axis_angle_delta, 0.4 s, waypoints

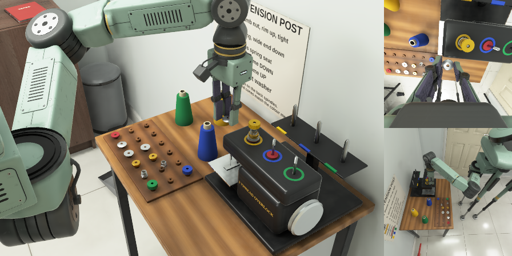R 655 87 210, 0 0 -100, 9 -100 0, 25. Base. Camera 220 -506 715, 40 70 -59, 85 -52 -3

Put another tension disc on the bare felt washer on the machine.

position: 3.8 -9.3 1.3; rotation: -0.04 -0.11 -0.99 4.0; gripper: 1.9
base: 0.0 0.0 0.0
